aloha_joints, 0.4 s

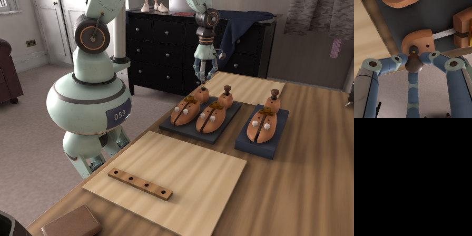R joints -47 26 116 -10 33 -168, 283 320 129, 0 0 -100, -74 -68 0, 25, tips 0 -18 147, 18 10 147, -18 11 146. Torso joints 281. Base. Camera 701 -684 538, -42 76 -49, 88 48 0
[-0.816, 0.446, 2.031, -0.168, 0.581, -2.932, 0.17, 0.000, -0.018, 0.147, 0.018, 0.010, 0.147, -0.018, 0.011, 0.146, 0.281, 0.000, 0.000, 0.000]

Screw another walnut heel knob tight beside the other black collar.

[-0.813, 0.467, 2.035, -0.173, 0.554, -2.926, 0.07, 0.000, -0.012, 0.144, 0.009, 0.006, 0.144, -0.010, 0.007, 0.142, 0.281, 0.000, 0.000, 0.000]
